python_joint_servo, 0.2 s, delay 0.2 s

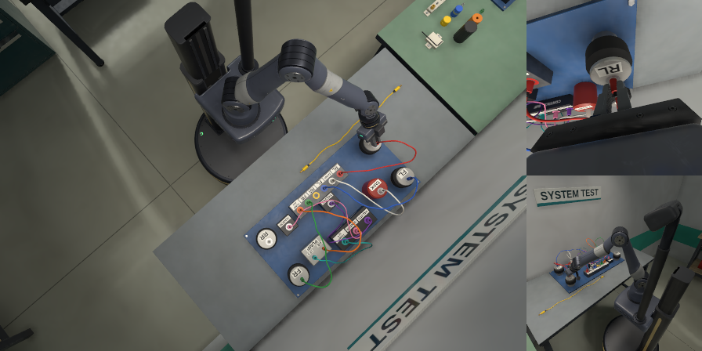R joints -38 36 89 -39 31 64, 542 283 118, 57 3 -82, -5 100 0, 12. Torso joints 500. Base. Camera 466 -250 1370, -10 10 -99, 68 73 0
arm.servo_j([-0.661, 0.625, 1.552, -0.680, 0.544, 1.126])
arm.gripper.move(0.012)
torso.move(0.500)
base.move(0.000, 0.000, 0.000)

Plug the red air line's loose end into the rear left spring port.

arm.servo_j([-0.661, 0.624, 1.555, -0.682, 0.542, 1.130])
arm.gripper.move(0.026)
